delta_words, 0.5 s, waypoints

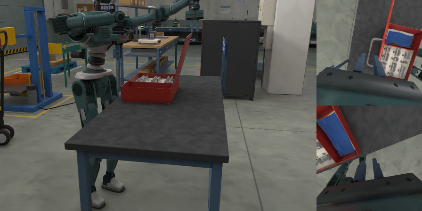R -215 217 1709, -1 100 0, -33 -1 -94, 20. L 227 87 1963, 2 96 -29, -98 7 18, 23. Base. Camera 503, 0 28 96, 100 -1 0

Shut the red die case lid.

R right 0 L right 1 down 71 near 17 tipaway 1 tipleft 4 B500500500
